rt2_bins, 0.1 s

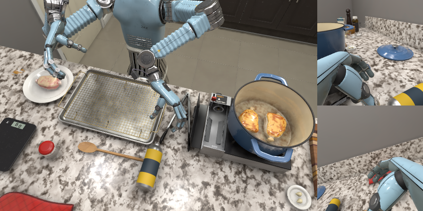R 585 -78 308, 11 83 -55, 99 -14 -1, 108, tips 16 23 126, 25 155 127, 7 155 127, -11 156 122, -28 156 103. L 654 292 156, 58 -21 -79, -27 -96 6, 82, tips 16 -40 129, 24 -137 128, 6 -140 127, -11 -143 122, -28 -146 106. Camera 1028 371 880, -51 -14 -85, -27 96 1

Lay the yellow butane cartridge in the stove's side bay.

0 128 128 128 128 128 128 0 128 128 128 128 128 128 128 128 128 128 128 128 128 128 128 143 127 120 128 129 135 42 128 128 128 128 126 128 128 127 128 128 128 128 128 128 128
